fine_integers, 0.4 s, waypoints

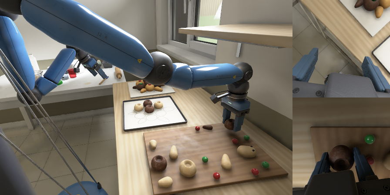R 635 -484 49, 2 -1 -100, -42 -91 0, 50. L 439 251 173, 52 5 -85, 10 -100 0, 94. Base. Camera 12 -675 459, 59 68 -43, 74 -67 -6
63461,-48447,4928,30609,-6709,412,4989,43856,25135,17284,-29958,-1460,-8447,9400,0,0,0

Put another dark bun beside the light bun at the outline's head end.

62773,-45606,8761,30298,-7956,432,4963,43817,25152,17294,-29959,-1462,-8453,9400,4,-13,-3
